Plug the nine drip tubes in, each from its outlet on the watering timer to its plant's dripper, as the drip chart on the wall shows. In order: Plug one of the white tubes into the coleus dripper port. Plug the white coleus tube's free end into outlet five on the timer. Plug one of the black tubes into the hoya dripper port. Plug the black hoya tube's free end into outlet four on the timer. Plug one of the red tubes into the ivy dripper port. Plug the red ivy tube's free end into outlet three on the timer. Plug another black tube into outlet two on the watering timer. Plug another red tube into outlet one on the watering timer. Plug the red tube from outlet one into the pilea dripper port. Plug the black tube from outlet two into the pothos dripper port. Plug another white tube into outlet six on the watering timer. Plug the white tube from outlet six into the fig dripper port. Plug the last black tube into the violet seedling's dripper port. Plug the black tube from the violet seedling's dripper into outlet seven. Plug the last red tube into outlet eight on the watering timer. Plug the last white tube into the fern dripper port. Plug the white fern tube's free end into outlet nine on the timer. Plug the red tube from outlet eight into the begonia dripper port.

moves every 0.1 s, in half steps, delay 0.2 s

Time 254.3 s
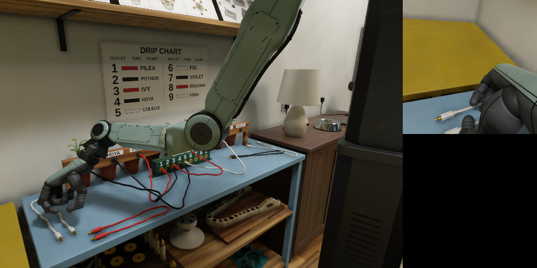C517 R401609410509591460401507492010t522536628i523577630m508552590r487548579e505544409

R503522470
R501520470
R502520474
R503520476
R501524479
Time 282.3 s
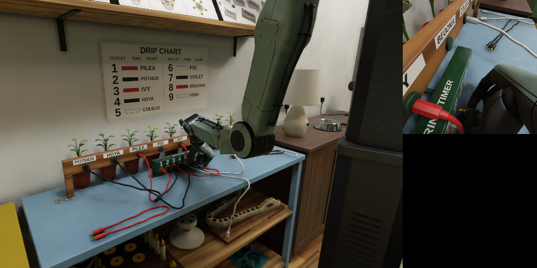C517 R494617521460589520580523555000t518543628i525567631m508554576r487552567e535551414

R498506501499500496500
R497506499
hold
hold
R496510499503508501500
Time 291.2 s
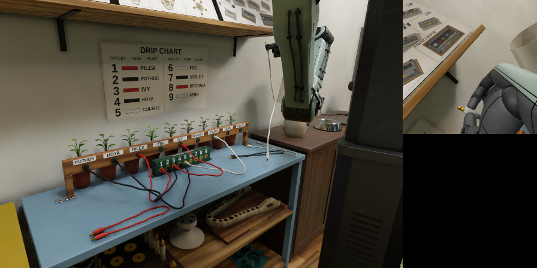C517 R574486554411518541542503591000t521542629i524567631m508554576r487552567e578534446

hold
hold
hold
hold
hold
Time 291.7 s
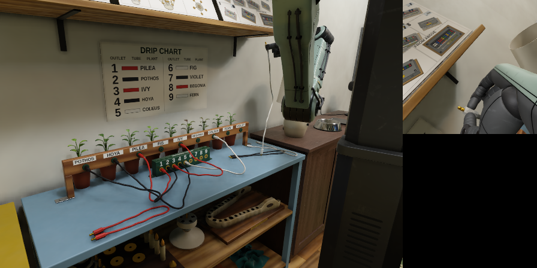C517 R574486554411518541542503591000t521542629i524567631m508554576r487552567e578534446

hold
Rt501510495
hold
hold
hold
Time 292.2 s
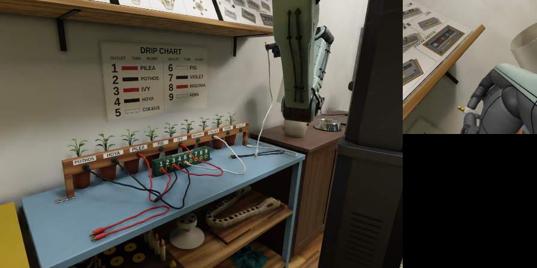C517 R574486554411518541542503591000t521542629i524567631m508554576r487552567e578534446

hold
hold
hold
hold
hold
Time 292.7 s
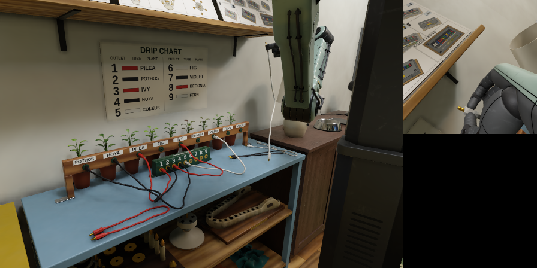C517 R574486554411518541542503591000t520542629i524567631m508554576r487552567e578534446

hold
hold
hold
hold
hold
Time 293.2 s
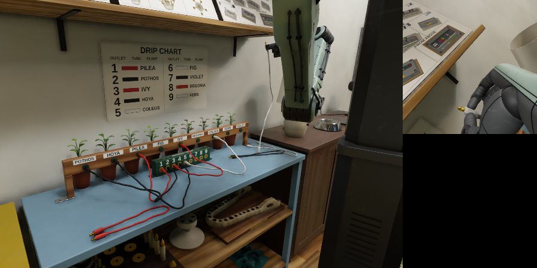C517 R574486554411518541542503591000t520542629i524567631m508554576r487552567e578534446

hold
hold
hold
hold
hold
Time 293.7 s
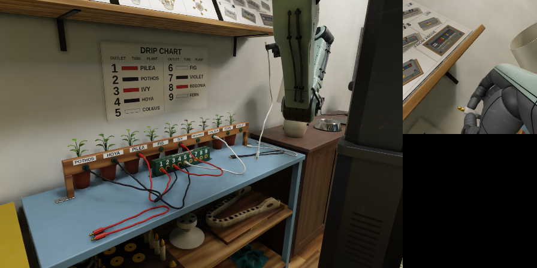C517 R574486554411518541542503591000t520542629i524567631m508554576r487552567e578534446

hold
hold
hold
hold
hold
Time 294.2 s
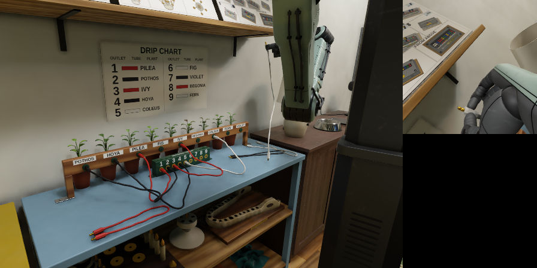C517 R574486554411518541542503591000t520542629i524567631m508554576r487552567e578534446

hold
hold
hold
hold
hold
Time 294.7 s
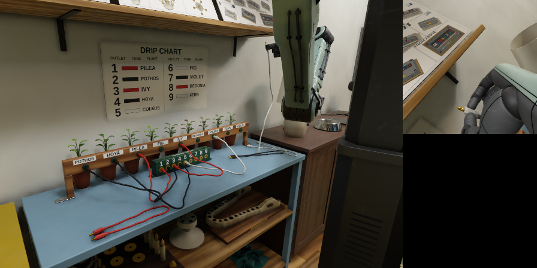C517 R574486554411518541542503591000t520542629i524567631m508554576r487552567e578534446

Rt500510496
hold
hold
hold
hold
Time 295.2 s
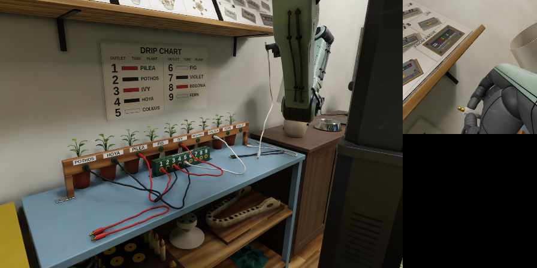C517 R574486554411518541542503591000t519542629i524567632m508554576r487552567e578534446

hold
hold
hold
hold
hold
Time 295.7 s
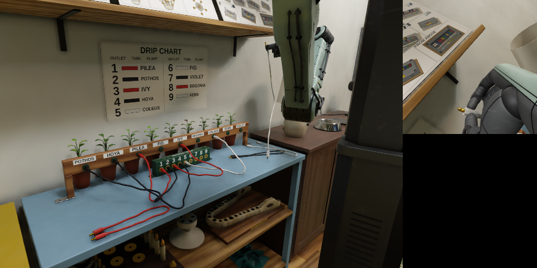C517 R574486554411518541542503591000t519542629i524567632m508554576r487552567e578534446

hold
hold
hold
hold
hold
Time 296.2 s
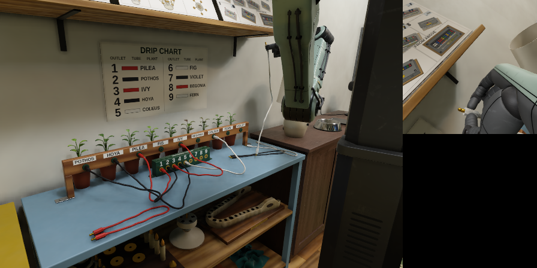C517 R574486554411518541542503591000t518542629i524567631m508554576r487552567e578534446

hold
hold
hold
hold
hold
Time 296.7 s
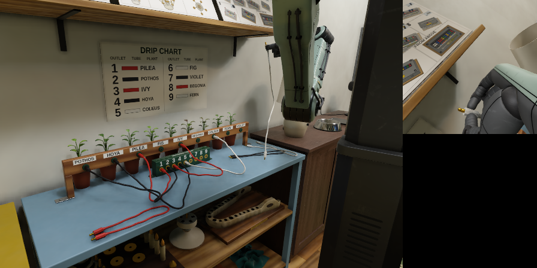C517 R574486554411518541542503591000t518542629i524567631m508554576r487552567e578534446

hold
hold
hold
hold
hold
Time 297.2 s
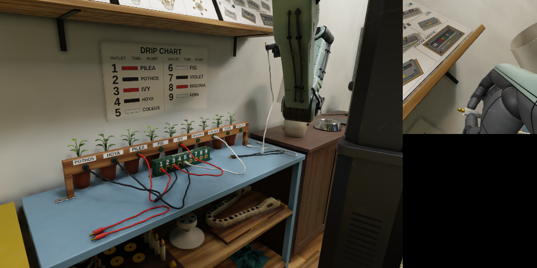C517 R574486554411518541542503591000t518542629i524567631m508554576r487552567e578534446

hold
hold
Rt503510495
hold
hold
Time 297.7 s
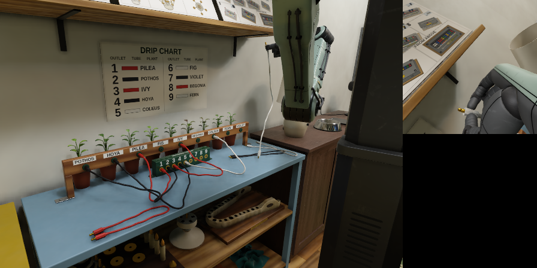C517 R574486554411518541542503591000t518542629i524567631m508554576r487552567e578534446

hold
hold
hold
hold
hold
